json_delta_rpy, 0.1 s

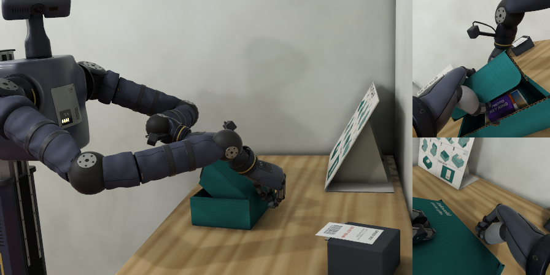R 687 -39 62, -16 44 -88, 94 34 0, 0, tips 13 42 123, 22 49 125, 4 51 125, -13 51 122, -27 53 109. L 566 7 120, 53 -5 -84, -84 8 -54, 62, tips 16 -15 124, 21 -92 125, 4 -92 125, -12 -91 121, -28 -89 109. Base. Camera 943 -1356 510, -29 93 -21, 96 28 -6

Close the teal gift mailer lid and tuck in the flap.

{"left": {"position": {"x": -1.8, "y": 0.4, "z": 2.5}, "rotation": {"roll": 0.1, "pitch": 2.5, "yaw": 0.0}, "grip": 0.62, "index": {"index_x": -0.1, "index_y": 2.9, "index_z": 1.1}, "middle": {"middle_x": 0.0, "middle_y": 1.2, "middle_z": 1.0}, "ring": {"ring_x": 0.0, "ring_y": 1.5, "ring_z": 1.0}, "little": {"little_x": -0.1, "little_y": 2.5, "little_z": 0.9}}}
